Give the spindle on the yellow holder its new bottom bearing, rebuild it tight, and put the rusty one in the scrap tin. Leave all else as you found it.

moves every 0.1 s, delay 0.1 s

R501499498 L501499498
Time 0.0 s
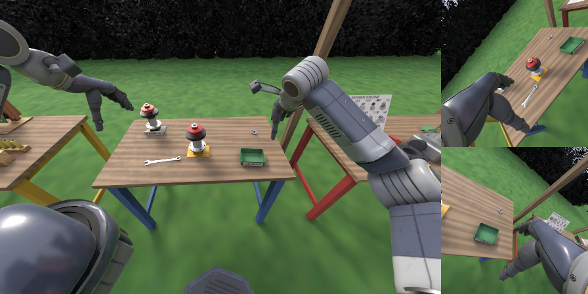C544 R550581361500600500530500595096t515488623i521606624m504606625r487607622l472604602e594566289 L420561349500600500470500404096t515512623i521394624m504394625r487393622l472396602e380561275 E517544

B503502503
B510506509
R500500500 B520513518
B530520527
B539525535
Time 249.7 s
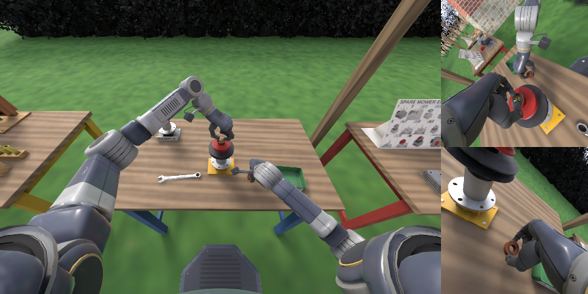C550 R537652336500600500512500599021t515521624i514569625m506545563r490543556l478541551e592621258 L502616358500600500404500527007t520469607i518439609m506455563r490457556l478458551e427579313 E500550

R544479501e521488484 L498500499500467500500t498506499i499494499m500501505r500502504l501502503
R552491501e522489474 L498500499500460500500t498502499m500501506l500501503
R554497501e520489472 L498499499500458500500i500498499m500500506r500502507l501502505
R555500502e517488473 L499499499500458500500t499499500m500500506r500500504l500501503
R552500502e514488477 L499499499500458499500m500500505r500500502
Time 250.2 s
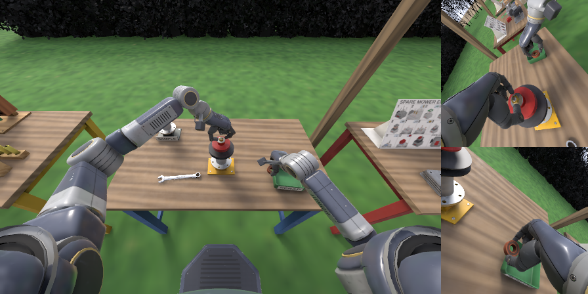C550 R561642337500600500512500599021t515521624i514569625m506545563r490543556l478541551e602615250 L501616358499600500404499471015t518474607i517432608m506456568r490459560l478460555e415582308 E500550

R541500501e510491484 L499499499500458499500m500501504r500500502l500500502
R528499501e507494491 L499499499500461500500
R514499500e504496497 L499499499501476500500r500500502
L499499499501491500500r500500502l501500502
hold
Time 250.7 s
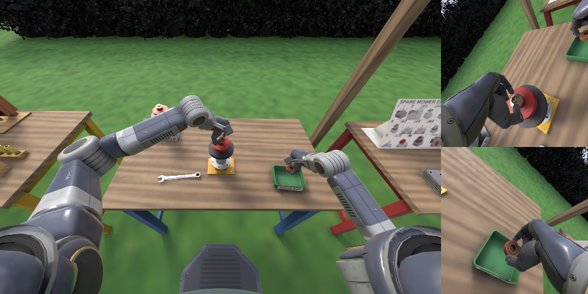C550 R580642338500600500512500599021t515521624i514569625m506545563r490543556l478541551e606611242 L501616358500600500443500418014t517474607i517432608m506457574r490459564l478460558e413579308 E500550

hold
hold
hold
L499501499t500495500i501505500
L498502499
Li500505500
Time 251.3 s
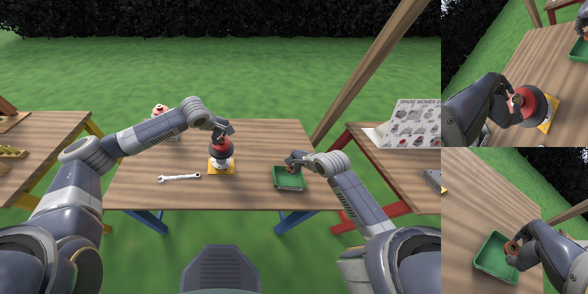C550 R580642338500600500512500599021t515521624i514569625m506545563r490543556l478541551e607611242 L501616358500600501445500417013t517473607i517433608m506457574r490459566l479461559e413579308 E500550

Li500505500
Lt500499500i500505500
Lt500498500i500501500
Lt500497498i501505497
Lt501487492i503514491m500500498r500500498l500500498
Lt503478487i505522485m500500497r500500497
Lt504476485i506524483m500500497l501500497
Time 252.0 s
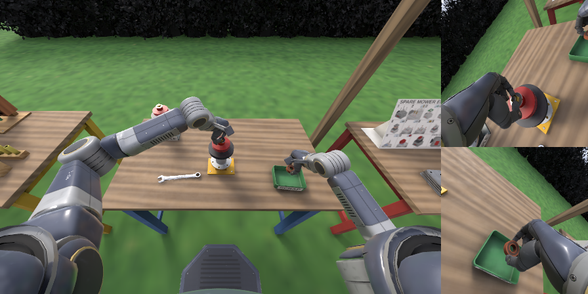C550 R580642338500600500512500599021t515521624i514569625m506545563r490543556l478541551e607611242 L500616358500600500445500417004t517468606i518440608m507457573r490459565l479460558e413580308 E500550

Lt504475484i506525482m500500497r500500497
Lt503474483m500500497r500500497l501500498
L499500499500501500500m500500497l500500498
L500500499500509500500i506526481m500500497r500500497l500500498
L500500499500518500500
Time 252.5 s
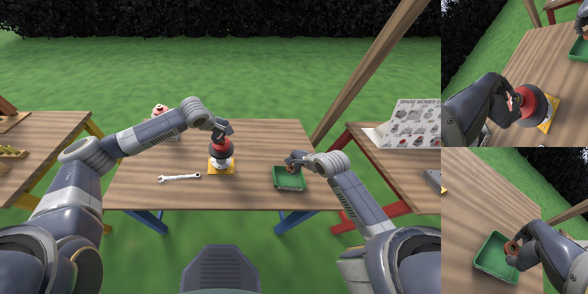C550 R580642338500600500512500599021t515521624i514569625m506545563r490543556l478541551e607611242 L500616358499600500443500418004t518467607i518440609m507457568r490459561l479460555e413580308 E500550

L500500499500523499500i506526480m500500497r500499497l500499498
L501500499500524499500
L501500499500524500500
L501500499500524500500m500499498r499499498l500499498
Rt501526493i505474491 L501500498500524500500
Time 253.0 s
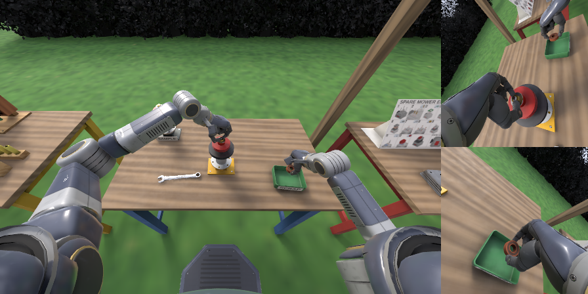C550 R580642338500600500512500599021t515521624i514569625m506545563r490543556l478541551e607611242 L501616358500600500414500448004t519467607i518440609m507457564r490459557l479459553e412581307 E500550

L501500498500524500500
L501500498501524500500e510500505
L501500498501524500500
L501500497500524500500
Rt506525493 L501500497500523500500
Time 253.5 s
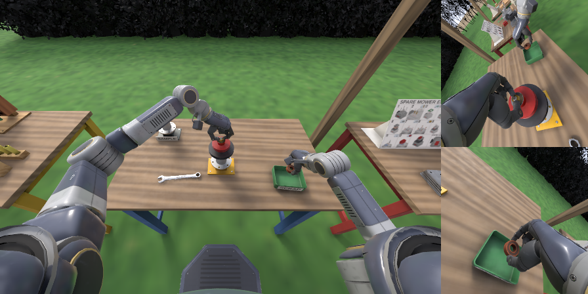C550 R580642338500600500512500599021t512522624i518569626m506545563r490543556l478541551e607611242 L501616358500600500401500489004t520467607i518440609m507456563r490458556l478459551e417581309 E500550

L501500497500515500500
hold
hold
Lt499480487i505521485m500499500r500499500
L500499497t499493496i501508496m500499500
Rt505526493i501474491 Lt500501500i500499500m500501500r500501500
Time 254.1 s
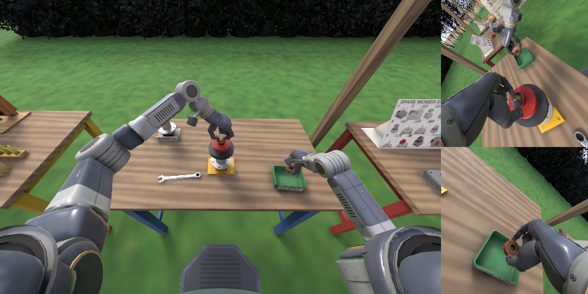C550 R580642338500600500512500599021t514521624i518569626m506545563r490543556l478541551e607611241 L501616358500600500400500506005t521467607i518440609m507456563r490458556l478459551e421581311 E500550

L500499497500498500500t500502500i500498500m500501500r500501500e498497500
L499499497500483500500t500504500i499496500e488500495
L498499499500467501500t500505501i499495500
L497500499500459500500t498506500i499494499m500501505r500500503l500500503
L497499499501458500500t498502499i500496499m500500506r500501503l500501503e483495493
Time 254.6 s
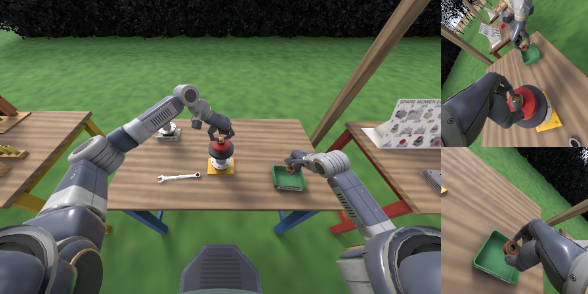C550 R580642338500600500512500599021t517521624i514569625m506545563r490543556l478541551e607611242 L501616358499600500402499481010t521472607i517436609m507456563r490458556l478459551e416581309 E500550

L498499499501458500500t497500499i500499499m500499507r500501507l501502506
L499499499500458500500m500500506
L499499499500458499500m500500505r500500503l500500503
L499499499500461499500r500500502l500500502
L499499499500475500500r500500502l500500502
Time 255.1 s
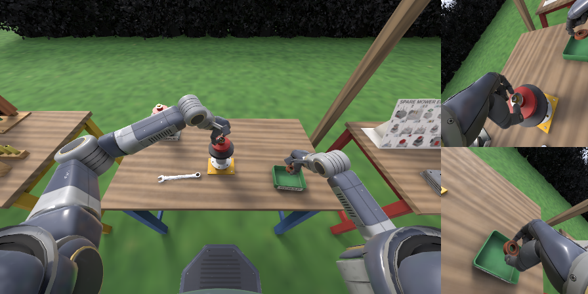C550 R580642338500600500512500599021t517521624i514569625m506545563r490543556l478541551e607611242 L500616358500600500444500417014t518474607i517433608m507457573r490460563l479461557e413579308 E500550

Lr500500502e506496504
Rt501526493 Lr500500502
hold
hold
hold
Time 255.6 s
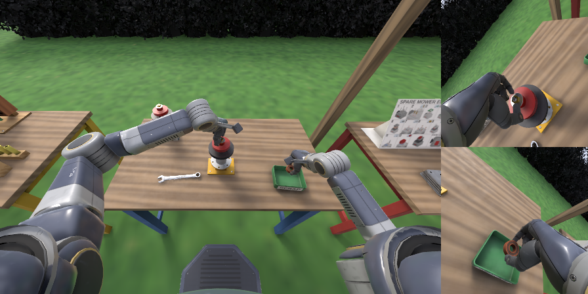C550 R580642338500600500512500599021t516521624i514569625m506545563r490543556l478541551e607611242 L500616358500600500463500407014t518473607i517433608m507456574r490460566l478461559e416578310 E500550

L499501499t500495500i501505500
L499502498
Li501505500
Rt500526493 Lt500498500i500505500
Li500505500
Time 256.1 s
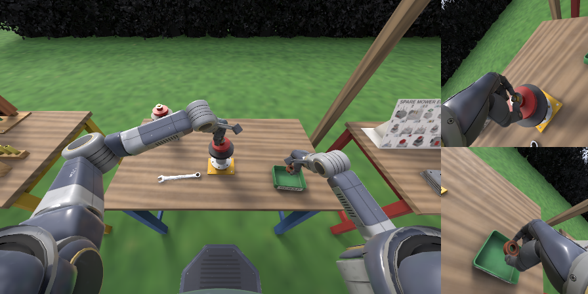C550 R580642338500600500512500599021t516521624i514569625m506545563r490543556l478541551e607611242 L500616358500600500463500407007t518469607i518438608m507456574r490460566l478461559e416578310 E500550

Lt500501500i500501500
Lt501493495i502509494m500500499r500500499l501500499
Lt502482490i504518488m500500497r500500497l501500497
Lt503476485i505523483
Lm500500497r500500497
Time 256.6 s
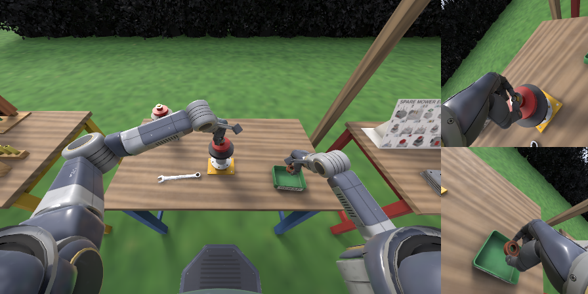C550 R580642338500600500512500599021t514521624i514569625m506545563r490543556l478541551e607611242 L500616358500600500463500407005t518468606i518440608m507456572r490460565l479461558e416578310 E500550

Lt503475484i506525482m500500497r500500497l500500498
Lt503475484m500500497l501500498
L500500499500502500500i506526481m500500497r500500497l501499498
L500500499501510500500m500500497r500500497l500499498
L500500500501518500500
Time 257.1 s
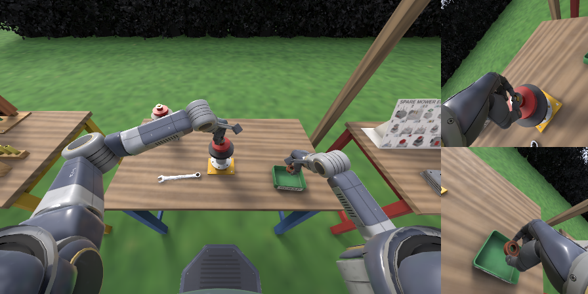C550 R580642338500600500512500599021t514521624i514569625m506545563r490543556l478541551e607611242 L500616358500600500462500407004t518467606i518440608m507456568r490460561l479460555e416578310 E500550

L500500500500522499500m500500497r500499497l500500498
L501500499500524499500e493500496
L501500499500524500500t500475483i506526480m500499498l500499498
L502501498500524500500
L502501497500524500500i506526479m500499499r499499499
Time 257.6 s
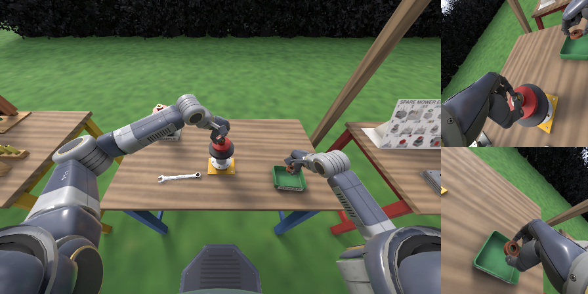C550 R580642338500600500512500599021t514521624i514569625m506545563r490543556l478541551e607611242 L500616358500600500430500428005t523467607i518439609m507456564r490459557l479459552e412578307 E500550

L502501497500525500500
L502501497500525500500
L502501496500525500500t495475482r500498499e507500504
L502501496500525500500
L502501496500523500500
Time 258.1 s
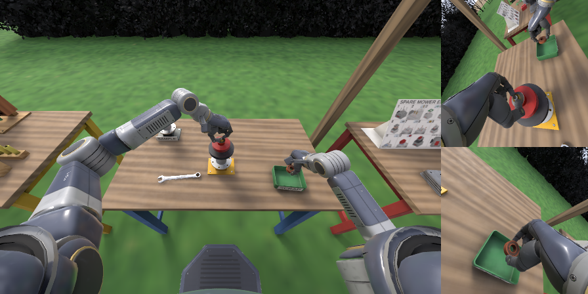C550 R580642338500600500512500599021t514521624i514569625m506545563r490543556l478541551e607611241 L500616359500600500407500464005t525467607i518439609m507455563r490458556l478458551e413579308 E500550

L502500495500515500500
L501500495500507500500
Lt493475482i506527478
hold
L500499498500500500500
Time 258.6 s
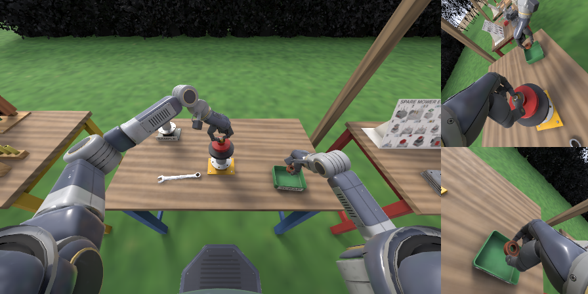C551 R580642338500600500512500599021t514521624i514569625m506545563r490543556l478541551e607610241 L501616359500600500401500484005t526467607i518439609m507455563r490457556l478458551e416580309 E500550

hold
hold
Lt492475482i507527477
L499499499500500500500
hold
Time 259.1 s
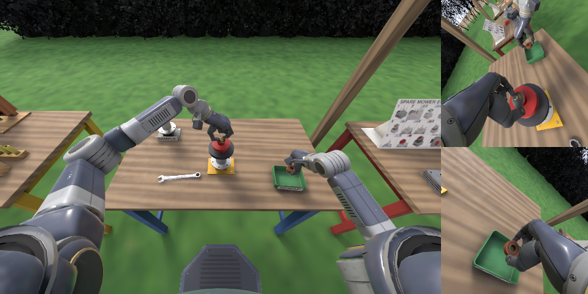C550 R580642338500600500512500599021t514521624i514569625m506545563r490543556l478541551e607611242 L501616359500600500402500483005t525467607i518439609m507455563r490457556l478458551e416580309 E500550

hold
Lt491476482i506528476
Lt493476483i506527479
R498508499 Lt495488493i503515491
R496521498 Lt500501500i500500501
R496529498 L499497499500502500500t500502500i500498500
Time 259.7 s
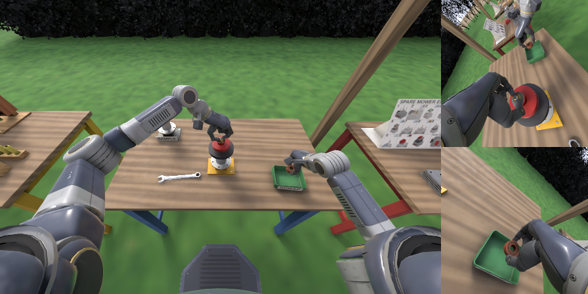C550 R579643338500600500512500599021t514521624i514569625m506545563r490543556l478541551e606611241 L500616359500600500402500482005t525467607i518439610m507455563r490457556l478458551e416580309 E500550

R498531499 L500494498500503500500t500503500i499496500
R499529499 L500490498500503500500t500504500i499496499
R499525498 L499486499t497508500i499492499m500501503r500502502l500501502
R500519499e497503497 L496481498t495511500i499489498m500501506r500501504l500501503
R499513499 L492475496t493509501r500502507l501503504
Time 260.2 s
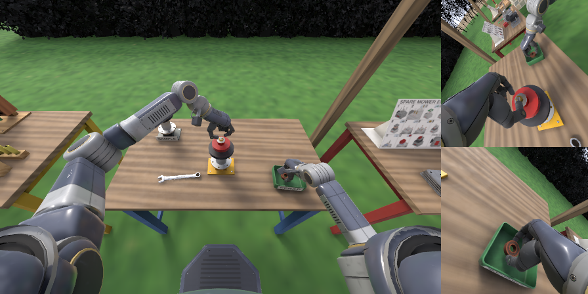C550 R579659338500600500512500599021t514521624i514569625m506545563r490543556l478541551e600617237 L501612359500600500401500485013t525472607i517434609m507455563r490457556l478459551e416578310 E500550

R500507499 L481478490t495505499m500500506l501501505
R499502499 L468486483t496501499i500499500m499500505r500501503e473497486
L458493478m499500505r500500502l500500503e466501479
L455496477r500500502
L455497476r500500502l500500502
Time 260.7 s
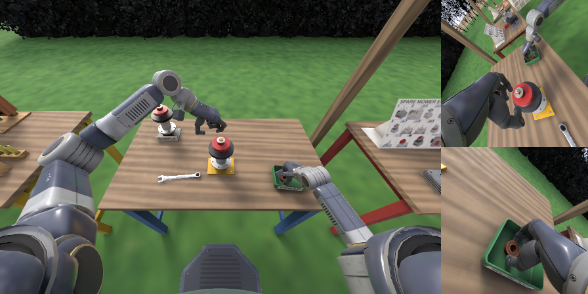C550 R579663338500600500512500599021t514521624i514569625m506545563r490543556l478541551e600617237 L488603353500600501401500485025t517480606i516425608m506456573r490459563l479461557e405575305 E500550

R500500499 L455497477r500500502
L456497477e473505470
L456496477e475503469
L455497476e478506467
L455497476e480505466
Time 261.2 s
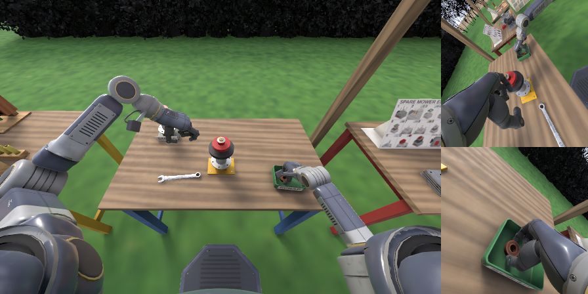C550 R579663338500600500512500599021t514521624i514569625m506545563r490543556l478541551e600617237 L464601341500600501401500485025t517480606i516425608m506456574r490459566l478461559e389580288 E500550

L457497477
L459497478
L467497482
L477498488
L488499494
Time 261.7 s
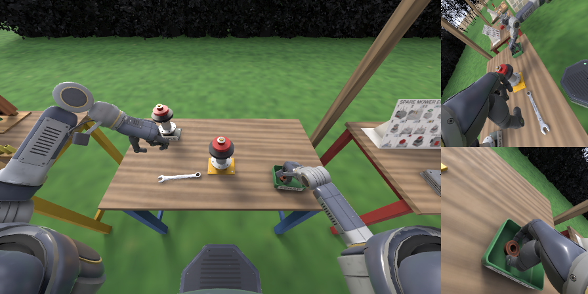C550 R579663338500600500512500599021t514521624i514569625m506545563r490543556l478541551e600617237 L441600330500600501401501485025t517480606i516425608m506456574r490459566l478461559e381583270 E500550

hold
hold
hold
Rt503525493i504476492
Rt501512498i502488497
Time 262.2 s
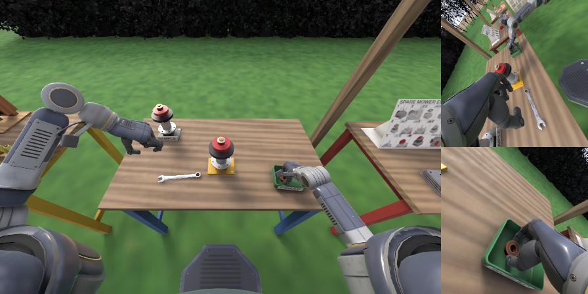C550 R579663338500600500512500599021t514521624i514569625m506545563r490543556l478541551e600617237 L438600328500600500401500485025t517480606i516425608m506456574r490459566l478461559e380584268 E500550

Rt500499500i500501500
Rt500498500i500502500
Rt500497500i500502500
Rt500497500i500503500
Rt500493500i500508500m500499503r500498502l500499502
Rt501496500m500499506r500499504l500499503
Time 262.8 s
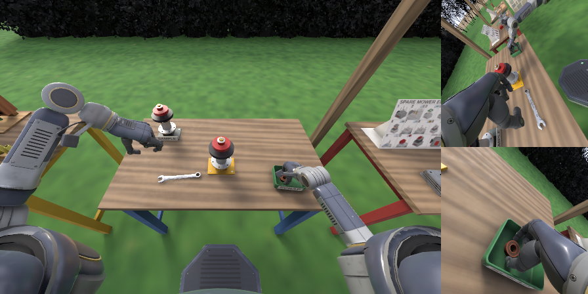C550 R579663338500600500512500599027t514517624i514573625m506545563r490543556l478541551e600617237 L438600328500600500401500485025t517480606i516425608m506456574r490459566l478461559e380584268 E500550

Rt501498500r500497505l501498506
Rm500500506r500499506l501500504
Rm500500506l500500502
Rt500501500r500500504l500500502
Rr500500502
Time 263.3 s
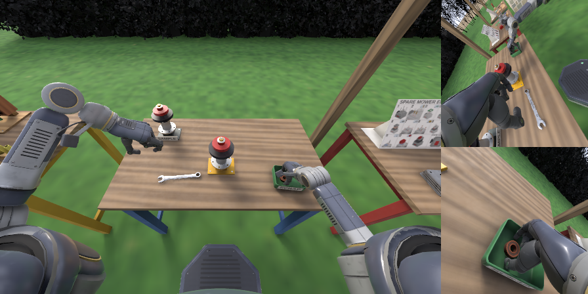C550 R579663338500600500512500599033t515514624i514579625m506544572r490540563l478540556e600617237 L438600328500600500401500485025t517480606i516425608m506456574r490459566l478461559e380584268 E500550

R500492499m500500501r500500502
R500480499i501500500l500500502
R500470499r500500501
R500463499l501500501
R501459499
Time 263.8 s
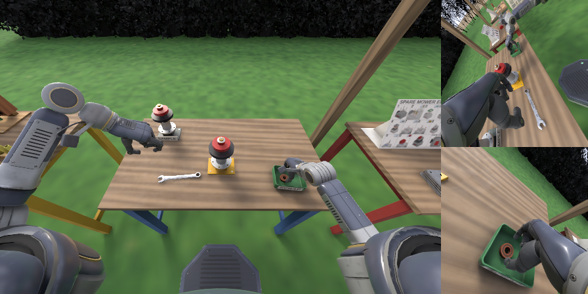C550 R579654338500600500512500599032t515514624i515579625m506544574r490540566l478540559e602615238 L438600328500600500401500485025t517480606i516425608m506456574r490459566l478461559e380584268 E500550

R500456499e517484514
R500455499e518481517
R500456499e516481518
R500463499
R500473499
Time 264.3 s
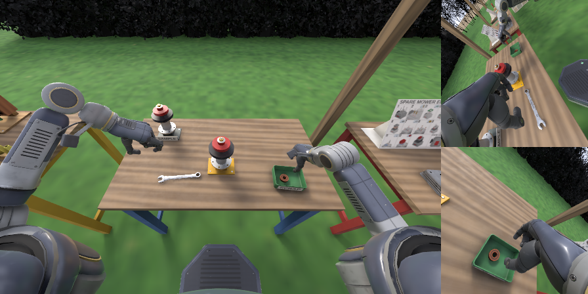C550 R579630338500600500512500599032t515514624i515579625m506544574r490540566l479540559e610607246 L438600328500600500401500485025t517480606i516425608m506456574r490459566l478461559e380584268 E500550

R500484499
hold
R500499499 L500499498
hold
hold
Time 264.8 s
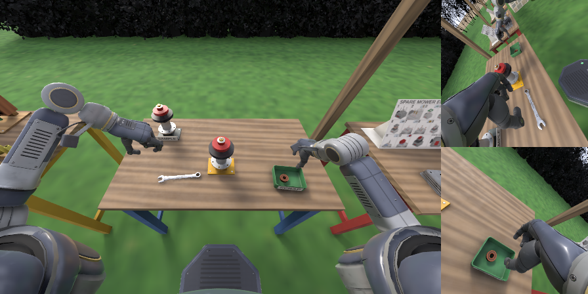C550 R579625338500600500512500599032t515514624i515579625m506544574r490540566l479540559e612604249 L438600328500600500401500485025t517480606i516425608m506456574r490459566l478461559e380584268 E500550

hold
hold
R501500499
hold
hold
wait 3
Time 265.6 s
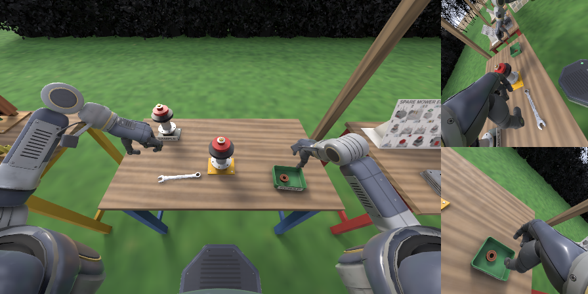C550 R579625338500600500512500599032t515514624i515579625m506544574r490540566l479540559e612604249 L438600328500600500401500485025t517480606i516425608m506456574r490459566l478461559e380584268 E500550

hold
hold
hold
hold
hold
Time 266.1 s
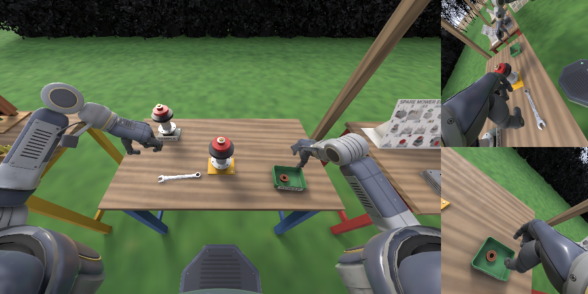C550 R579625338500600500512500599032t515514624i515579625m506544574r490540566l479540559e612604249 L438600328500600500401500485025t517480606i516425608m506456574r490459566l478461559e380584268 E500550

done
